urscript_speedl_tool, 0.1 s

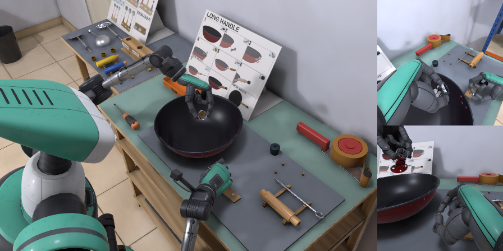R -1 888 747, -15 64 75, 80 -36 47, 0, tips 18 35 106, 19 55 108, 7 45 64, -10 42 58, -22 41 52. L -17 758 866, 6 82 -57, -99 1 -10, 12, tips 15 -27 124, 15 -64 125, 7 -45 63, -10 -42 56, -22 -42 51. Base. Camera 952, -5 68 73, 100 8 0

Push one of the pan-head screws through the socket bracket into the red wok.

speedl(in_tool([0.028, -0.011, 0.007, -0.43, 0.89, 0.76]), a=5) # right
rq_move(255) # right
set_thumb([0.000, 0.000, 0.000]) # right
set_index([0.000, 0.000, 0.000]) # right
set_middle([0.000, 0.000, 0.000]) # right
set_ring([0.000, 0.000, 0.000]) # right
set_little([0.000, 0.000, 0.000]) # right
speedl(in_tool([0.000, 0.000, 0.000, 0.00, 0.00, 0.00]), a=5) # left
rq_move(255) # left
set_thumb([0.000, 0.000, 0.000]) # left
set_index([0.000, 0.000, 0.000]) # left
set_middle([0.000, 0.000, 0.000]) # left
set_ring([0.000, 0.000, 0.000]) # left
set_little([0.000, 0.000, 0.000]) # left
set_base([0.000, 0.000, 0.00])
